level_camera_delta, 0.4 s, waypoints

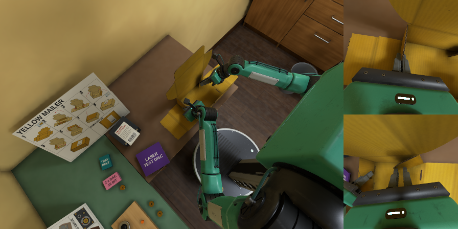R 133 841 449, -66 75 -2, 44 41 80, 14. L 28 865 303, -44 79 43, 69 0 72, 3. Base. Camera 1694, -5 95 30, 100 6 0

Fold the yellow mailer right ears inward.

R480498510518512493500 L499503499500500500497 B500500500
